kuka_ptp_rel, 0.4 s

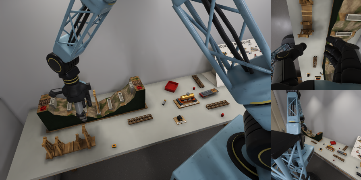R joints -30 35 0 101 0 44 49, 641 340 192, 0 0 -100, 95 -32 0, 62, tips 0 -44 176, 30 42 178, 0 41 178, -30 41 178. Torso joints 608. Camera 81 401 731, 64 -42 -65, -57 -82 -4

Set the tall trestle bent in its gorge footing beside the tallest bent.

PTP_REL {A1 -3.76, A2 1.75, A3 0.04, A4 3.04, A5 -0.04, A6 -4.81, A7 3.83}
GRIP(61.7)
